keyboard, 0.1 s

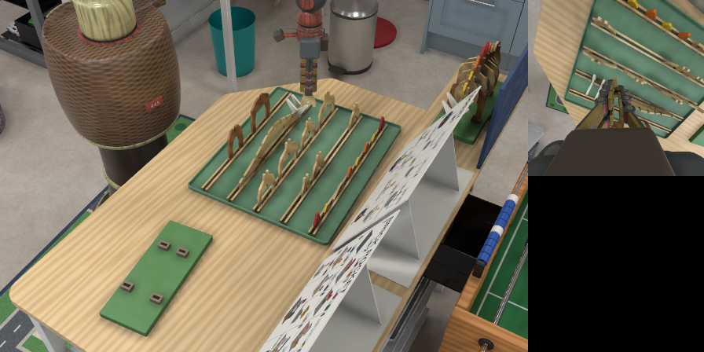R 88 1008 1349, 0 100 0, -3 0 -100, 5. Base. Camera 1171, -2 71 71, 100 3 0

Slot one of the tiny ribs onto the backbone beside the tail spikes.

> a7 f2 w3 e4 x5
